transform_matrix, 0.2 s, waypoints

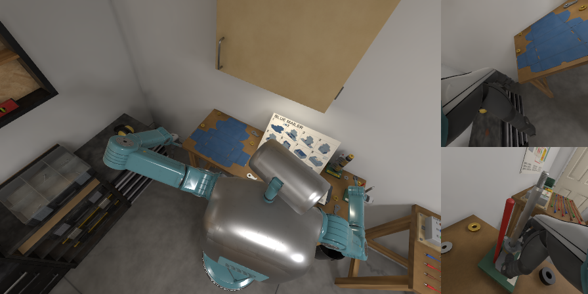R 472 -574 44, 41 -1 -91, -5 -100 -1, 27, tips 16 18 107, 16 76 107, 6 44 69. L 285 526 192, -17 -4 -98, -95 -26 17, 96, tips 15 12 123, 21 -106 124, 4 -106 125. Base. Camera -231 89 1149, 54 17 -82, 35 -93 4
right matrix: 0.913 -0.050 0.406 0.472 -0.048 -0.999 -0.015 -0.574 0.406 -0.006 -0.914 0.044; gripper: 0.027; thumb: 0.016 0.018 0.107; index: 0.016 0.076 0.107; middle: 0.006 0.044 0.069
left matrix: 0.263 -0.950 -0.168 0.285 -0.965 -0.259 -0.042 0.526 -0.003 0.173 -0.985 0.192; gripper: 0.096; thumb: 0.015 0.012 0.123; index: 0.021 -0.106 0.124; middle: 0.004 -0.106 0.125
base: 0.000 0.000 0.000

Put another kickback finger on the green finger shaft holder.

right matrix: 0.911 -0.049 0.409 0.472 -0.043 -0.999 -0.025 -0.574 0.409 0.006 -0.912 0.044; middle: 0.006 0.044 0.073
left matrix: 0.263 -0.950 -0.168 0.286 -0.965 -0.259 -0.042 0.526 -0.003 0.173 -0.985 0.192
